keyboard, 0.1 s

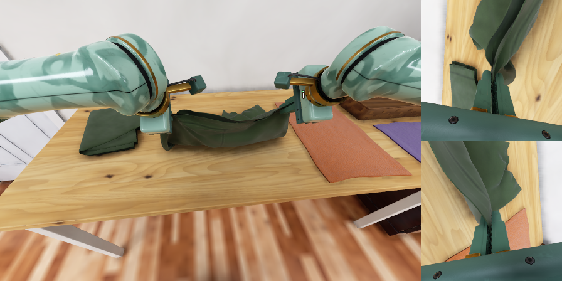R 204 237 353, -8 76 64, -6 -65 76, 3. L -110 234 316, -5 76 65, 7 65 -76, 4. Base. Head -6 46. Camera 1235, 0 72 70, 100 0 0

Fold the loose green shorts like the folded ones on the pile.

R> f11 s6 k1 x3 L> f11 s6 k1 x4
